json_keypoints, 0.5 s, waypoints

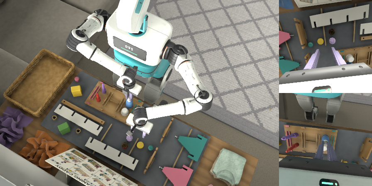R 304 90 131, 0 0 -100, 2 100 0, 14. L 460 240 128, 0 0 -100, 4 -100 0, 53. Base. Camera 904 443 1583, -40 -20 -89, -49 87 3
{"right": {"points": [303.9, 90.0, 250.8, 303.8, 73.1, 130.8, 304.3, 107.4, 130.8]}, "left": {"points": [459.8, 240.2, 248.3, 461.4, 203.2, 128.4, 458.8, 276.5, 128.2]}, "base": [0.0, 0.0, 0.000]}

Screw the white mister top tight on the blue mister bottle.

{"right": {"points": [303.6, 91.1, 245.6, 295.3, 85.5, 125.6, 313.1, 95.1, 125.6]}, "left": {"points": [460.3, 240.4, 248.1, 461.8, 203.3, 128.2, 459.2, 276.7, 128.0]}, "base": [-0.1, 0.0, 0.000]}
